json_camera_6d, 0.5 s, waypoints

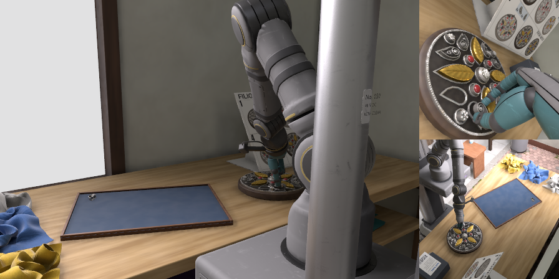R 194 118 1027, 14 97 18, 31 -21 93, 7, tips 13 24 104, 13 50 106, 6 37 59. Base. Camera 373, 0 -98 -21
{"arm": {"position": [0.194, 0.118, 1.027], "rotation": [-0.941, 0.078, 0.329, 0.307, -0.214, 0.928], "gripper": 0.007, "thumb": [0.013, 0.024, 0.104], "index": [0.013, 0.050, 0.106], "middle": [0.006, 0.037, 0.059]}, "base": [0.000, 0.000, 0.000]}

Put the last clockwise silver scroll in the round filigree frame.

{"arm": {"position": [0.193, 0.127, 1.029], "rotation": [-0.935, 0.076, 0.346, 0.324, -0.211, 0.922], "gripper": 0.000, "thumb": [0.013, 0.027, 0.104], "index": [0.013, 0.047, 0.105], "middle": [0.006, 0.037, 0.060]}, "base": [0.001, -0.001, 0.000]}
